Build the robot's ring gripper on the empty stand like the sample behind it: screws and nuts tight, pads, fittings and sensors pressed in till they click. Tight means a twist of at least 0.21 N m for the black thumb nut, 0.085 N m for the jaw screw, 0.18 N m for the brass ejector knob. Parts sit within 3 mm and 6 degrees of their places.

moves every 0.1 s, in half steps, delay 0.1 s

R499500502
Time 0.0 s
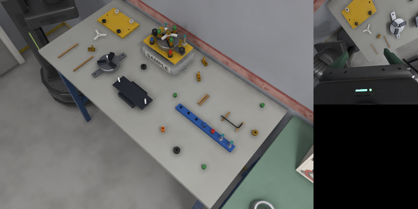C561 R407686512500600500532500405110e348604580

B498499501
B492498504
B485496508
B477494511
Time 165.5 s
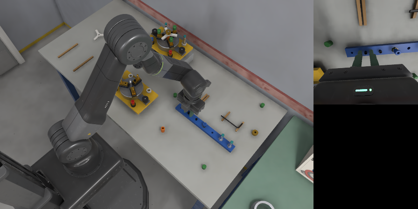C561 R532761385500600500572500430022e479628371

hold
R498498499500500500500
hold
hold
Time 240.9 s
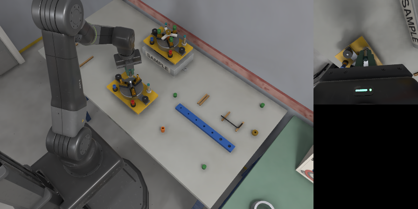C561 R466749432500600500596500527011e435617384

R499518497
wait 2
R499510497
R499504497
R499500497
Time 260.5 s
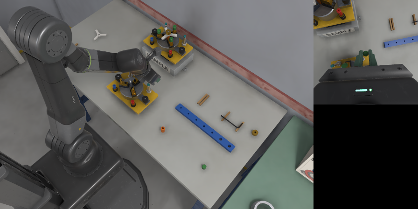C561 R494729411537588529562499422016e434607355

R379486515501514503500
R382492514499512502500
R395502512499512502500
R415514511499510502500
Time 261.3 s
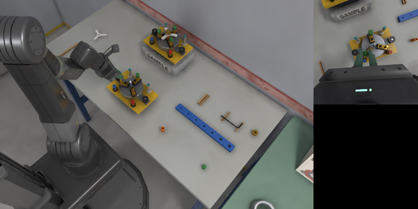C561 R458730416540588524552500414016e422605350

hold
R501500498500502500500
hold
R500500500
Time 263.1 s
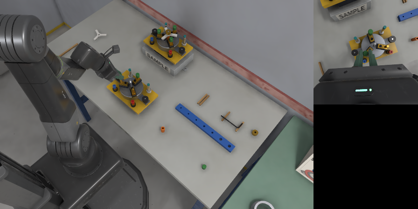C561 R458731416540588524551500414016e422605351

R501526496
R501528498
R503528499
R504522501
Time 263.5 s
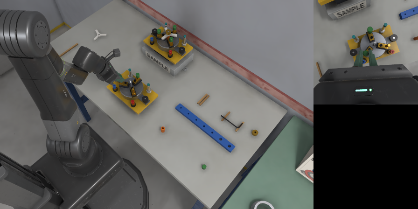C561 R458736415540588524551500414016e423606357

R506516502
hold
hold
R504508500
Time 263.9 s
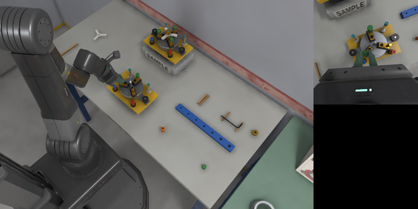C561 R458737415541588525551501414016e424607359

R503504499
R503502499
R503498499
hold
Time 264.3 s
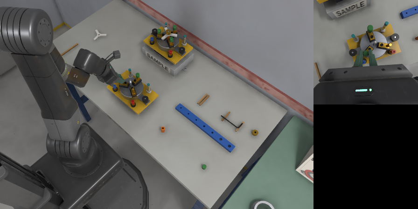C561 R458737415540588525551501414016e424607358

R503496499
hold
hold
R503496499500500500510
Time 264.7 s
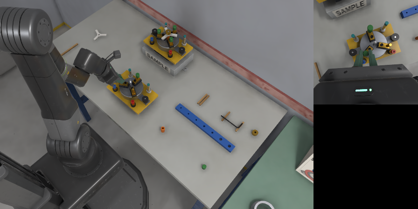C561 R458737415540588524551501414016e424607358

R503496499500500500509
hold
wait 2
R500498500
R500496500
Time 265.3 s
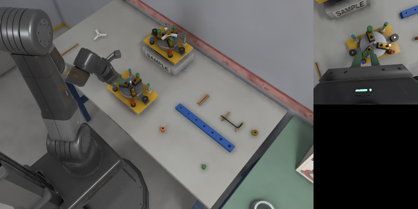C561 R459737415540588524551501414025e424606358

R500482500
R504468495
R521462478499506502500
R543466454496510505500
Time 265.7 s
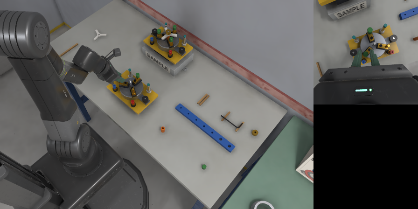C561 R459733415540588524551501414025e423606353

R564482430495516509500
R581500415494520511505
R588512407493524512500
R590518407493524512500
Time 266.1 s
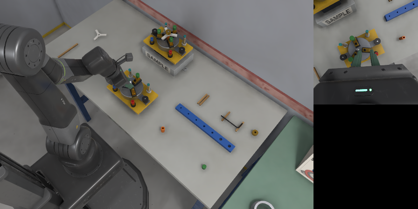C561 R471729402536591518542501409025e423604342

R588522407493524512500
R588524407496522511500
R588524407496522511500
R588526407495524513500
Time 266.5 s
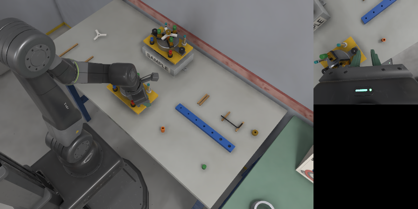C561 R490734382529595510526502404030e428605344

R588528407495524513500
R587530409496524511500
R587530409496522511500
R587530409495522513500
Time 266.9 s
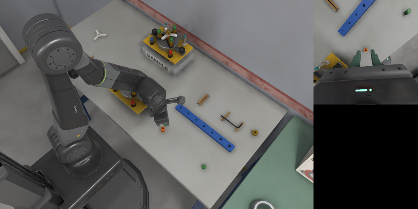C561 R508740363520598504510502400030e444607348

R585532408497522514500
R585532408498524512500
R585534408500524513500
R582534411500522513500
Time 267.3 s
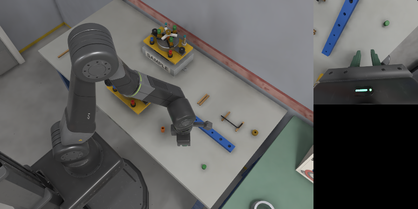C561 R527746344511599501493501400030e465614346

R574534421500520513500
R563532434500516511500
R543526454500512506500
R523520472
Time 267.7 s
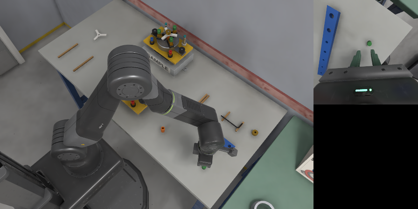C561 R543754327501600501479501402030e483624339

R509510488498502499500
hold
hold
hold
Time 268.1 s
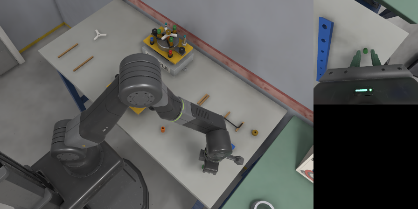C561 R546757323500600500476500403030e488627337

hold
R497498501
R496496500
hold
R496498500
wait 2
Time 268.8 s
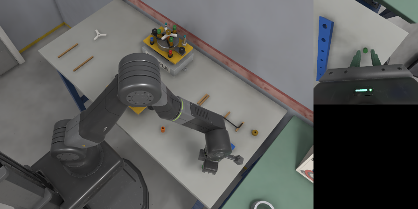C561 R546756323500600500476500403030e487627337

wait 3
R495506502
R490516505500502500500
R490532505
R492540504
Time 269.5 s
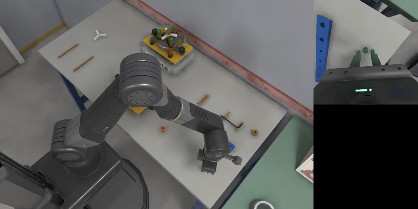C561 R545759324500600500475500403030e488627337

R495536502
R497522501
hold
R498502499
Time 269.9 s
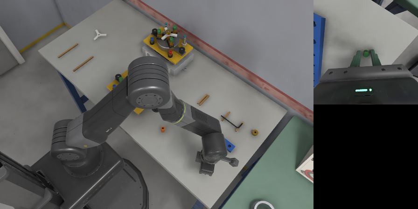C561 R544766324500600500475500403030e492631338

R498498499501500498470
hold
hold
hold
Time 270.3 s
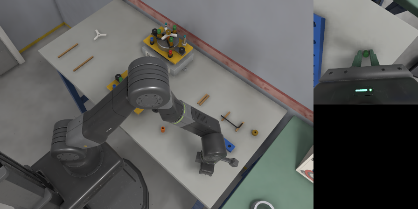C561 R544766324500600501475501403017e492631338

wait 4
R492490505
R484480513
R463470537
R442464559
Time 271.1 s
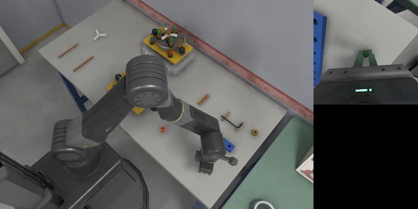C561 R543764326500600501475501403016e491630339

R424458579
R417456587
R414456590
R414458590
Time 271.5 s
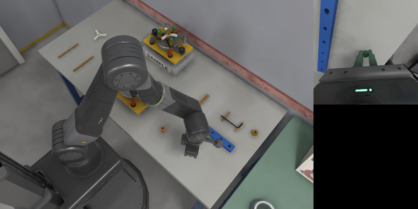C561 R529755341501600500475500403016e476620347

R414458590
R413458591
R413458591
R411460591
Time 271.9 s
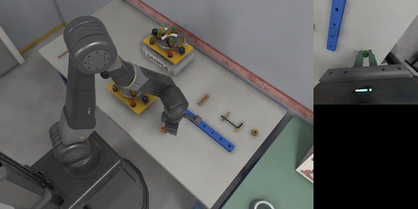C561 R511747360501600500475500403016e457612353

R413460591501500503500
R413460591
R413462591
R414466590
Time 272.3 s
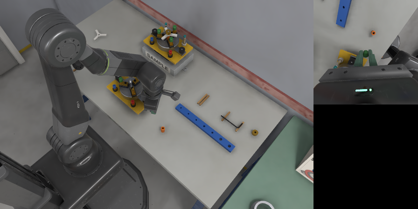C561 R492738380501600500475500403016e440607353

R420470583
R430478574
R450488554
R470498534
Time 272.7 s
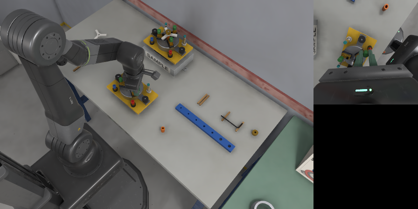C561 R475732397501600500475500403016e431606352

R488502515
hold
R500500500
hold
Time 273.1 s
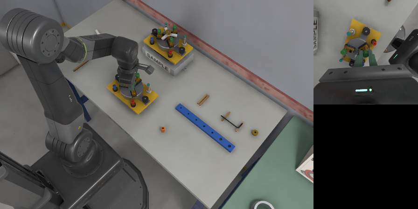C561 R471732402500600500475500403016e430606353

hold
hold
R501500498
R503500499
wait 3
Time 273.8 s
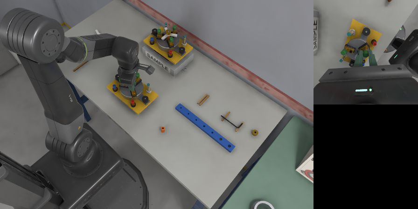C561 R472732402500600500475500403016e430606354

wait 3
R499510497
R499522497501500498500
R499528497
R501528498
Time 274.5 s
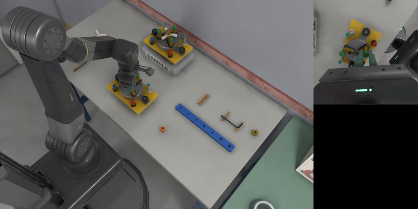C561 R471735402501600501475501403016e431606355

R501526498
R498520499
R499516497
hold
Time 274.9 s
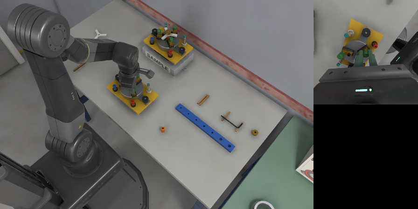C561 R472738402501600501476501403016e432607359

hold
R499510497
R499506497
R499502497
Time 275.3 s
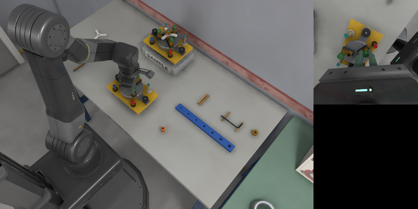C561 R472738402501600501476501403016e432607358

R499498497
R499496497
hold
hold
R498496499500500500510
R498496499500500500509
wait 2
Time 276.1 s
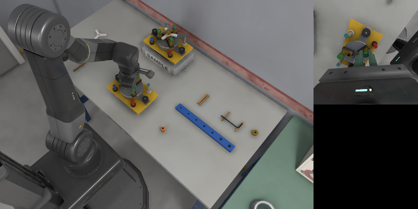C561 R472738402501600501475501403016e432607358

hold
R501498498
R501492498
R501478498
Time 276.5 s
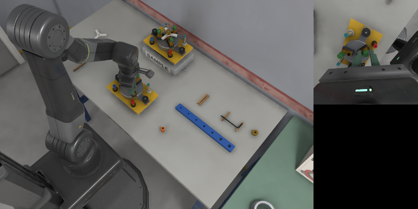C561 R471738402501600501475501403025e432607358

R507470492500502500500
R519472477500508500500
R537486456500518500505
R558504434500528500500
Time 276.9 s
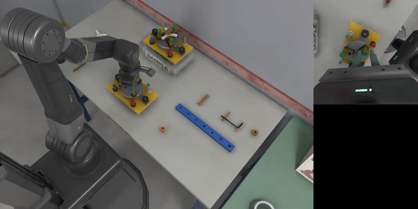C561 R473733399501600501473501404025e430606353

R572520420498532499500
R578528416498534499500
R576536415498536499500
R575542417500534500500
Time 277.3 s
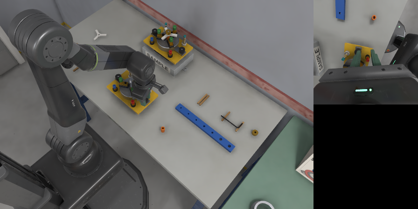C561 R488735384500600501452501412030e436606352

R566546424498530499500
R554550439498526499500
R537546458498518499500
R519536477
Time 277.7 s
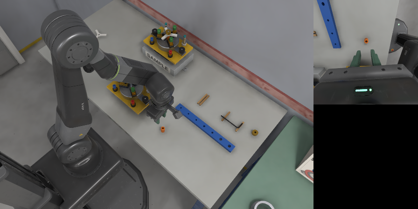C561 R502745368500600500434500425030e451610354

R505522491499502497500
hold
R498502499
hold
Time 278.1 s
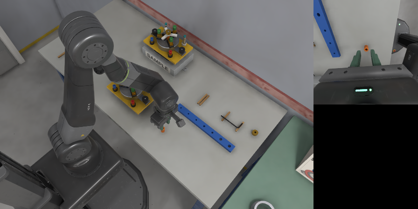C561 R504750365500600500431500428030e457613356

hold
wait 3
R496508500
R492518504500502500500
R494534504
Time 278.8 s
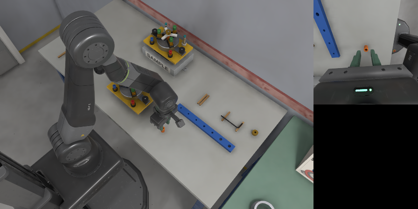C561 R504752365500600500431500428030e458613357

R495542502
R496538500502500501500
R498524499
hold
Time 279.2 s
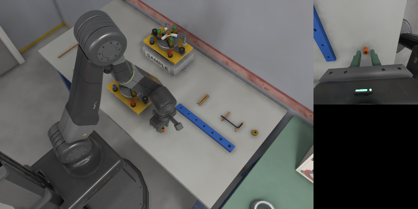C561 R503760366500600500430500428030e464617361

R498502499
hold
R498498499500500500470
hold
hold
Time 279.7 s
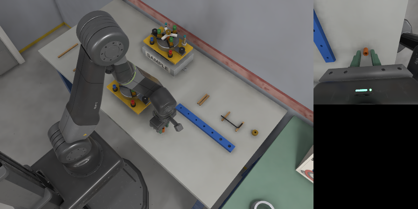C561 R503760366500600501430500428030e465617362

hold
hold
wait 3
R498486499
R497466501
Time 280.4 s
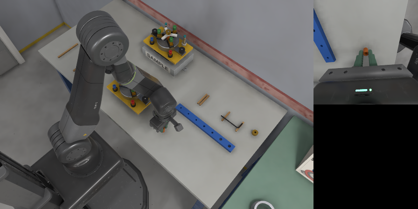C561 R503760366500600501430500428016e465617362

R492436510
R484412520
R469402538
R456408554
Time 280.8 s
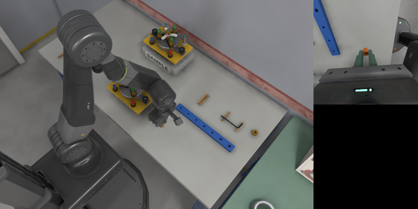C561 R502748368500600501430501428016e453611356

R446420570
R439434580
R432450586
R430460591
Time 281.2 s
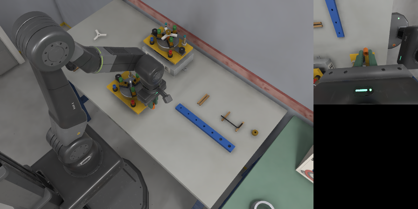C561 R491730382501600500430500428016e435606349

R429468595
R429476593
R436488585
R446502572
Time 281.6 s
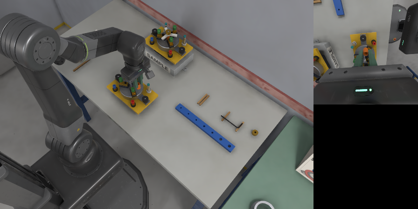C561 R476723402501600500430500428016e429605349

R464514544
R483520522
R495516507
hold
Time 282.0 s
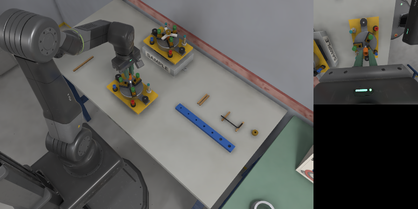C561 R468725412500600500430500428016e428606354

R498500499
hold
hold
hold
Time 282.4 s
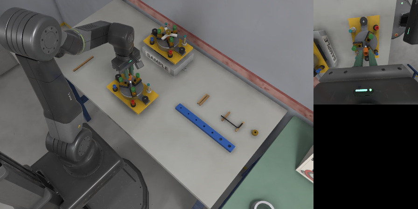C561 R468726412500600501430500428016e429606355

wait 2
R503506499
R503514499
R503520499
R501522498
R501530498
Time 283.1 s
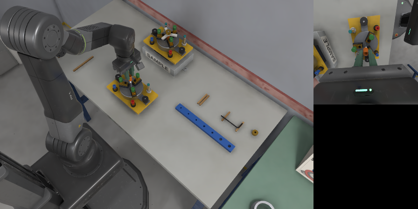C561 R469728412500600500430500428016e430607357

R501540498
R501542498
R500538500
R500532500
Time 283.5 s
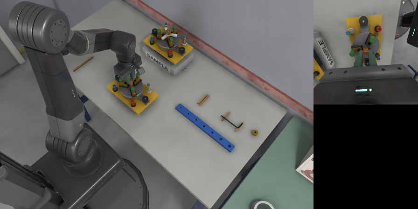C561 R469736412500600500430500428016e432608363

R500524500
R501514498
hold
hold
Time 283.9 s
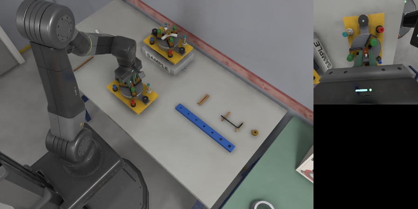C561 R469741412500600501430500428016e434610367

R501502498498500499510
R501502498498500499505
hold
hold
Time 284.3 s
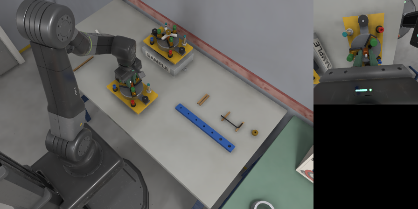C561 R468741412500600500430500428024e434610367

R503500503
hold
R500496500
R500494500
R500484500
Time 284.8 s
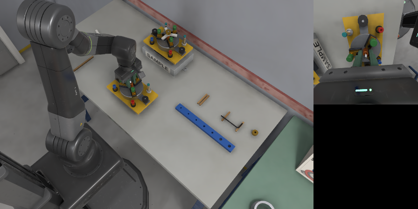C561 R469741412500600500430500428020e434610367

R500470500
R497452509502498501500
R487436523502494501500
R474442552500488500500
